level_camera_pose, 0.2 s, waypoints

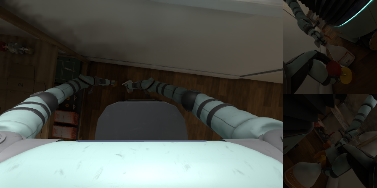R -84 809 49, -28 96 8, -96 -27 -3, 25, tips 13 19 104, 18 55 105, 3 57 105. L -240 833 75, 13 99 7, -99 14 -2, 44, tips 13 -11 104, 18 -68 105, 4 -67 105. Base. Head 0 62. Camera 1036, 0 100 -1, 100 0 0
R479702262472596508404473497025t500500500i500500500m500500500 L440708269513599507401514498044t500500500i500500500m500500500 B500500500 E500500

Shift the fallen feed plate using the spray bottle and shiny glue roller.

R479702262472596509404472497010t503533487i498481492m501486494 L440708269513599507401514498029t503463488i498524494m501514496 B506500500
